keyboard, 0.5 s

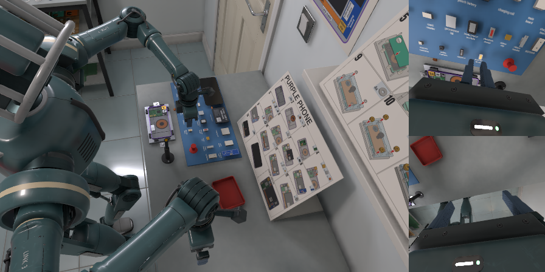R 8 722 218, 0 100 0, 22 0 -98, 110. L -25 943 715, 0 100 0, 21 0 -98, 16. Base. Camera 1004, 3 82 57, 100 -4 0

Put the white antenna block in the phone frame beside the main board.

L> d8 f9 s8
